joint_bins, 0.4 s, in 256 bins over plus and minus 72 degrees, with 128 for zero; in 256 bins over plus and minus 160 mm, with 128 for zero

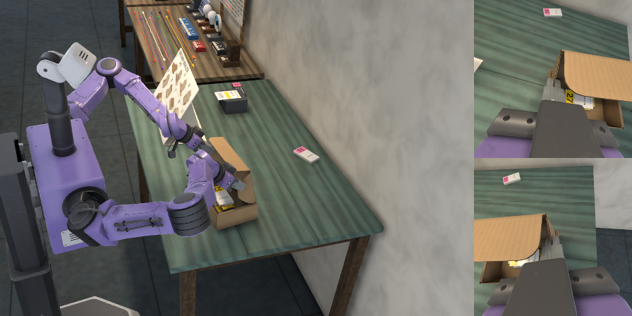R joints 121 40 60 117 -105 -67 101, 580 -109 179, 74 8 -67, 13 -99 2, 2. L joints 115 43 67 120 -103 -81 110, 565 123 177, 74 1 -67, 0 -100 -1, 2. Torso joints 686. Base. Camera -37 -1237 1229, 38 71 -59, 90 -42 7

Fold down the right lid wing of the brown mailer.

111 125 112 144 65 97 187 1 115 119 108 142 77 97 183 0 128 128 128 128
